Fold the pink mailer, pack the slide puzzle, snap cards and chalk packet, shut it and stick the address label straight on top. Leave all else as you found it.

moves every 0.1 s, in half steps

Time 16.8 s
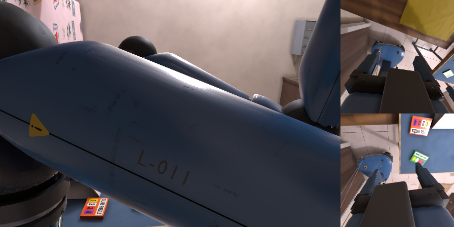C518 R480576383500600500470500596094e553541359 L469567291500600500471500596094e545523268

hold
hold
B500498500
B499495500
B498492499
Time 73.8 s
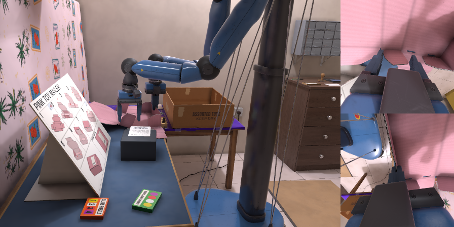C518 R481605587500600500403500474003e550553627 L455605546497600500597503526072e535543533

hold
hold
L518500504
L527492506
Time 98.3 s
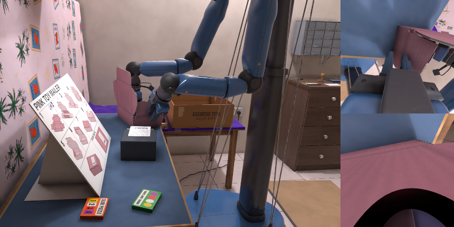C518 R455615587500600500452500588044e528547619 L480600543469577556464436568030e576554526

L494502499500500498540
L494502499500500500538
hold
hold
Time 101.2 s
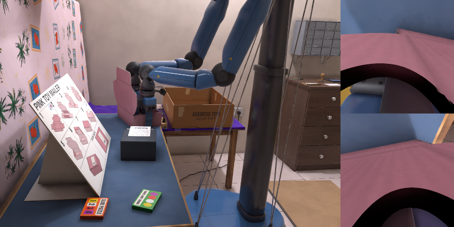C518 R455615587499600500452500588044e528547619 L474613554499600500452500588030e550550533

L500500490497500497490
L502498488493500494490
L502498488493498494490
L500496492495498495491
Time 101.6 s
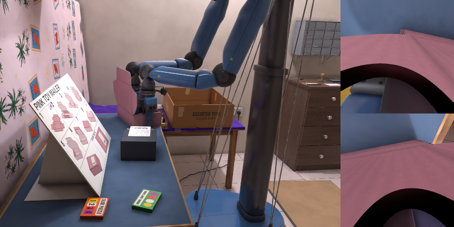C518 R455615587500600500452500588044e528547619 L475612552500600498453502588017e551550533

L499496494495500495492
L497496495495500497493
L497496495496500497493
L497496495496500497493
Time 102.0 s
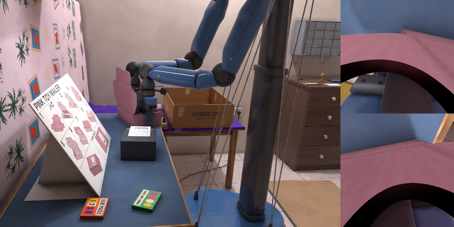C518 R455615587500600500452500588044e528547619 L475612552501600497453504588013e551550533

hold
L497498495
L497508495
L499518496
L499526496
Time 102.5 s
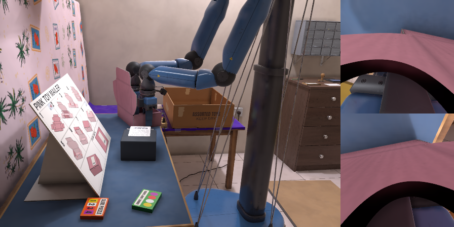C518 R455615587499600500452500588044e528547619 L475612552501600497453503588013e550550533

L499536496
hold
L499536496
hold
hold
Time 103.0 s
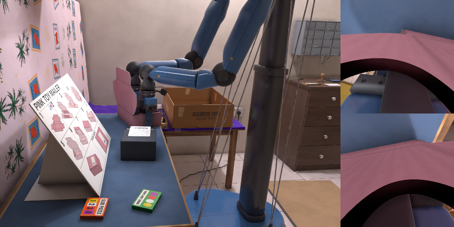C518 R455615587499600500452500588044e527547619 L475613552501600497453503588013e550550533

L499520494
L499506494497498495517
L499504496
hold
